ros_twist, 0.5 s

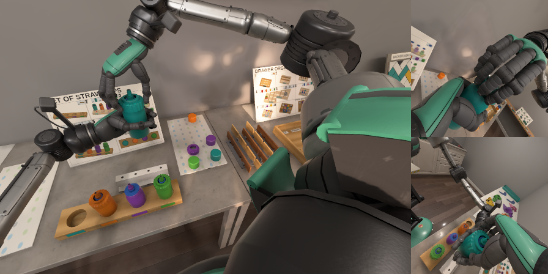R 450 -183 391, -4 4 -100, 15 99 4, 51, tips 14 14 124, 21 80 125, 4 81 125, -13 75 122, -27 76 109. L 428 -210 337, -73 -68 -4, -68 73 1, 10, tips 15 -26 122, 21 -59 124, 5 -45 119, -13 -51 121, -28 -63 108. Base. Head -44 42. Camera 66 -59 614, 52 -51 -68, -70 -72 1

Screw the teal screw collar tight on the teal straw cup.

right_twist: {linear: {x: 0.004, y: 0.013, z: 0.000}, angular: {x: -0.05, y: 0.07, z: -1.89}}
right_gripper: {position: 0.037}
right_thumb: {thumb_x: 0.000, thumb_y: -0.003, thumb_z: 0.000}
right_index: {index_x: 0.000, index_y: 0.002, index_z: 0.000}
right_middle: {middle_x: 0.000, middle_y: 0.000, middle_z: 0.000}
right_ring: {ring_x: 0.000, ring_y: 0.000, ring_z: 0.000}
right_little: {little_x: 0.000, little_y: 0.000, little_z: 0.000}
left_twist: {linear: {x: 0.010, y: -0.009, z: -0.001}, angular: {x: 0.01, y: -0.01, z: 0.34}}
left_gripper: {position: 0.000}
left_thumb: {thumb_x: 0.000, thumb_y: 0.000, thumb_z: 0.000}
left_index: {index_x: 0.000, index_y: 0.000, index_z: 0.000}
left_middle: {middle_x: 0.000, middle_y: 0.000, middle_z: 0.000}
left_ring: {ring_x: 0.000, ring_y: 0.000, ring_z: 0.000}
left_little: {little_x: 0.000, little_y: 0.000, little_z: 0.000}
cmd_vel: {linear: {x: 0.000, y: 0.000}, angular: {z: 0.000}}
head: {pan: 0.00, tilt: 0.00}
